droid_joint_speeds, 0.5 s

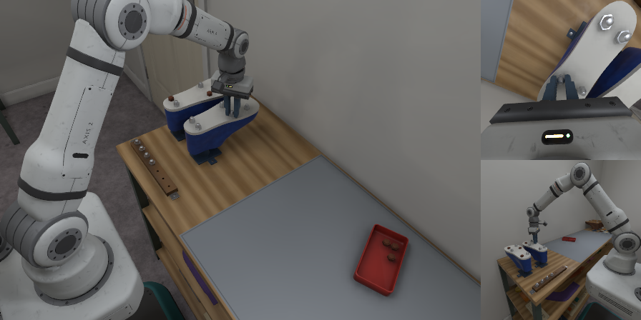R joints -19 34 92 0 54 -17, 605 192 154, 0 0 -100, -60 80 0, 16. Torso joints 441. Base. Camera 148 -484 810, 40 55 -73, 82 -57 2

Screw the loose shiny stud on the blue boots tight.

[0.00, 0.00, 0.00, -0.01, 0.01, 1.99, 1.00, 0.000, 0.000, 0.000, 0.000]
